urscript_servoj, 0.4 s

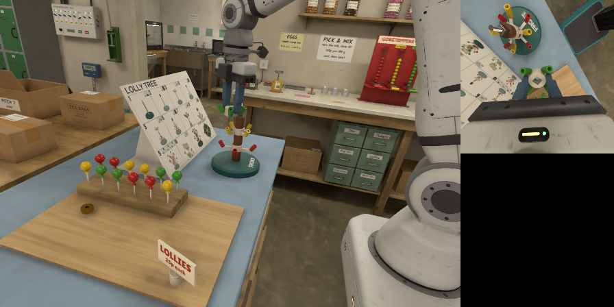R joints 25 16 101 0 63 -83, 507 -213 238, 1 0 -100, -84 54 -1, 35. Torso joints 527. Base. Camera 322 466 421, 23 -88 -42, -95 -29 8
servoj([0.4445, 0.2747, 1.7548, 0.0021, 1.1043, -1.4498])
rq_move(174)
set_torso([0.527])
set_base([0.000, 0.000, 0.0000])

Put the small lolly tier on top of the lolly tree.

servoj([0.5671, 0.3485, 1.5581, -0.0022, 1.2252, -1.4678])
rq_move(254)
set_base([0.000, 0.000, 0.0001])
